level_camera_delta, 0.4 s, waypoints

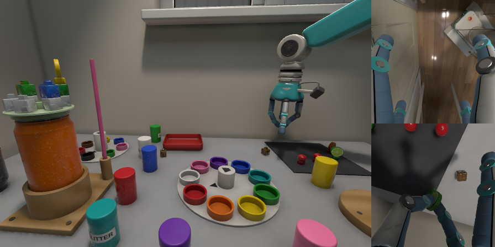R 296 146 500, 0 100 1, -88 0 47, 0, tips 0 -6 122, 82 0 119, 0 7 122, -83 0 118. L -406 -106 -40, 0 100 0, 74 0 67, 126, tips 0 73 123, 73 0 123, 0 -73 123, -73 0 123. Base. Head -42 16. Camera 234, 0 28 96, 100 0 0

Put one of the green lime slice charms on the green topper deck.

R437438457500482500500t500519486i496500501m500472477r506500503 L500500500 B500500500
